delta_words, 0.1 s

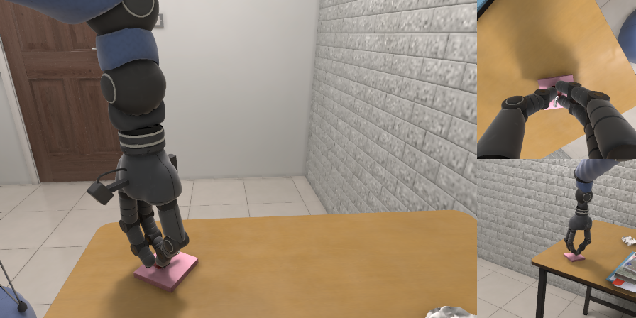R -128 323 399, 2 100 0, -78 1 63, 0, tips 0 -10 176, 15 7 177, -15 14 178. Camera 370, 0 38 93, 100 0 0

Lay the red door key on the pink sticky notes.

R left 4 down 9 tipleft 1t500504498i500499499m500494498
